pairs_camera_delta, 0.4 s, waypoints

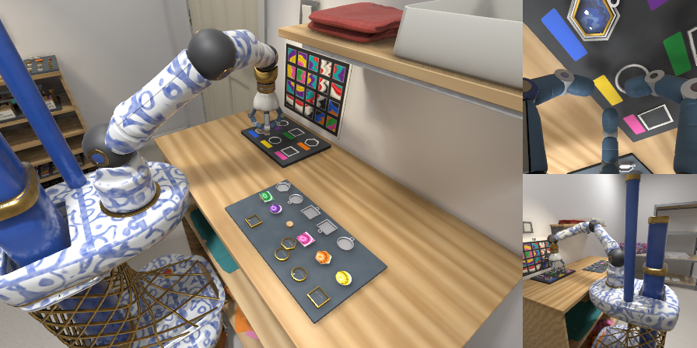R 19 -158 997, 2 78 63, 87 29 -39, 34, tips 0 -26 132, 21 13 132, -21 13 132. Base. Camera 556, -2 -78 -63

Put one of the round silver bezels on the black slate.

position x=+36 y=+90 z=-113 rotation rx=-0.4 ry=+2.6 rz=+2.2 grip=+10 thumb thumb_x=+0 thumb_y=-4 thumb_z=+1 index index_x=+5 index_y=+2 index_z=+1 middle middle_x=-5 middle_y=+2 middle_z=+1 | base forward=+0 left=+0 turn_left=+0.0
